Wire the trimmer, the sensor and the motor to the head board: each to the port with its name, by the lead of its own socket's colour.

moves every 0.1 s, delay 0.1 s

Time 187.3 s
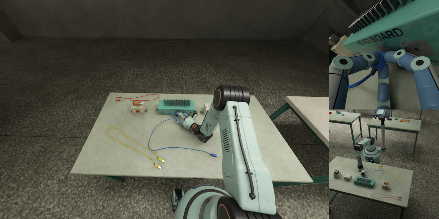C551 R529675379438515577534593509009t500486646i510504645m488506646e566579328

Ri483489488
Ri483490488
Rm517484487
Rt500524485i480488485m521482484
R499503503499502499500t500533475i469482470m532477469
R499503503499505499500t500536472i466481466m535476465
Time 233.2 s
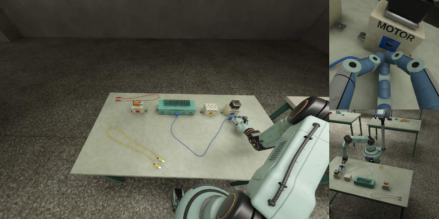C551 R637675370493536593599516501000t500493647i507504647m494504647e618569299

Rm506497497
Rt500504497
hold
R500500502i495497497
R500500504
R500500505
R500500504
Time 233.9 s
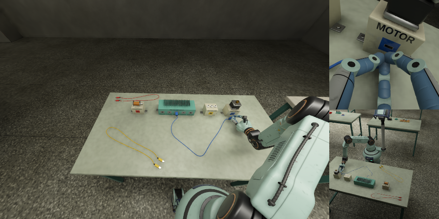C551 R636675372493536593599516501000t500493647i507504647m494504647e618570300

hold
R500500501
hold
hold
R500493495t500504498m505497497
R500486489t500498499i500500498m500500498
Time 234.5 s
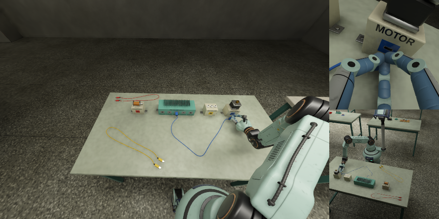C551 R636675372493536593599516501000t500493647i507504647m494504647e617570300

R500479484t500488500i509505499m490506499
R500475481t500482500i514509500m484510500
R500475481t500484500i514508500
R500478483i509505501
R500483488t500497500i504502500m496502500
